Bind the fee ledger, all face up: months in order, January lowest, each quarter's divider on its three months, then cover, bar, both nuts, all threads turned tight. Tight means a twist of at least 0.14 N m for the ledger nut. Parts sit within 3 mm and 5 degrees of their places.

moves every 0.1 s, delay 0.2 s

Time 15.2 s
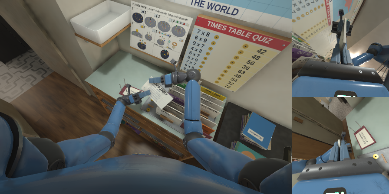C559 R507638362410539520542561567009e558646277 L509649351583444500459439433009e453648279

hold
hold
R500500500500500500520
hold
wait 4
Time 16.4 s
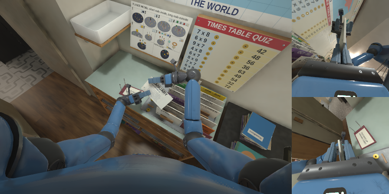C559 R508638362410539520541561567029e558646277 L509650351583445500459439433009e452648279

R525501495503499495500 L479511510493496502500
R524512496505498490500 L473513518487494504500
R519522497507498487496 L468514525481491506500
R516529497509498485500 L465515529478489507500
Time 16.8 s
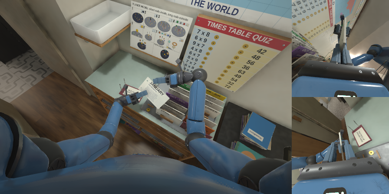C559 R517637361412543520544557570029e561646276 L501654354584447507463433436009e449648278

R515531498509497484500 L464515530477488507500
R515531498509497484500 L463515530477488507500
R515531499509497484500 L463516530477488508500
R516531499509498484500 L464517530477488508500
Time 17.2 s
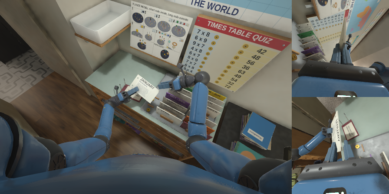C559 R525650360423559524552536578025e561647272 L486661367586464536480411458009e446650273

R516531499509498484500 L465518529477488507500
R514530499509498485500 L469517524481490506500
R512528499507498487500 L475516518485493505500
R509522499504499492500 L486513510491496503500
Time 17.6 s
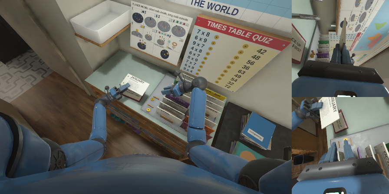C559 R531664359438572531555511583025e559650266 L470669380580490559496401489009e443650272

R505515500503499496500 L495509504
R502508500 L500504501
L501500500500500500500
hold
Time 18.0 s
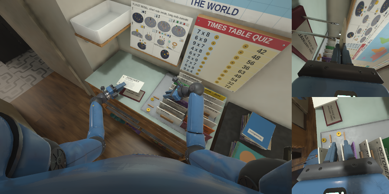C559 R535672359445576534553500585025e559650263 L464674383577500564500400500009e442650273

hold
hold
hold
R500499500
hold
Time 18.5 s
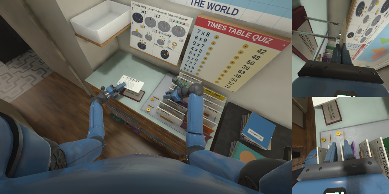C559 R535673359446576534553500585025e559651263 L464674384577500564500400500009e442650273

R500499500
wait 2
R500508499 L499503500
R500517499 L499506500
R501523499 L500506500
R501525500 L500507499
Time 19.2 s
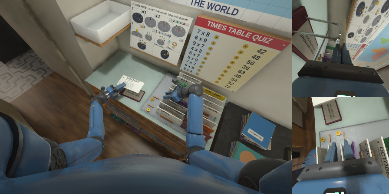C559 R535675359445576534553500585025e559651262 L464675384577500564500400500009e442650273

R500520499 L500510499
R500511499 L500512500
R500504500 L500508500
R500501500
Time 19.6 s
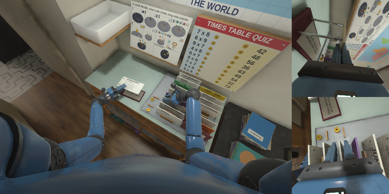C559 R535685359445576534553500585025e559651260 L464680384577500564500400500009e441649276

hold
R500500500500501500476
hold
hold
R500499499
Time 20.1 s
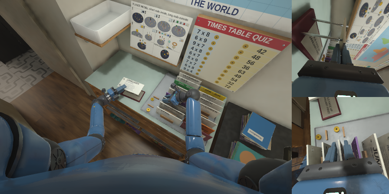C559 R535685359446576535554500584025e559651260 L464680384577500564500400500009e441649276

hold
hold
hold
hold
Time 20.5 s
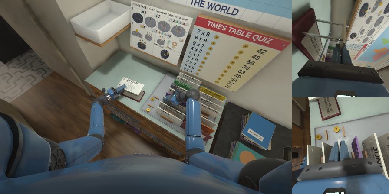C559 R535685359446576535554500584009e559651260 L464680383577500564500400500009e441649276

R500495500 L500504500500500500540
R500488500 L500511500500500500540
R500479500 L500519500500499500540
R500471500 L500525500500499500540
R500467500 L500521500500500500540
